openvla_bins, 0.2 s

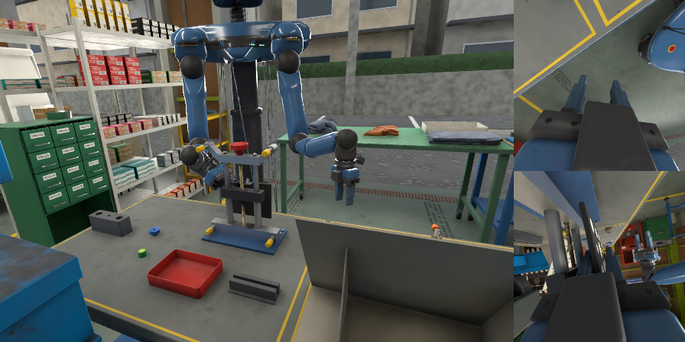R -55 74 945, 80 58 -16, 40 -31 87, 23. L 319 104 1012, 6 96 28, -41 -24 88, 44. Base. Camera 1231, -4 -95 -31

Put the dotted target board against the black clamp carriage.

128 128 129 128 128 128 73 128 128 128 128 128 128 151 128 128 128
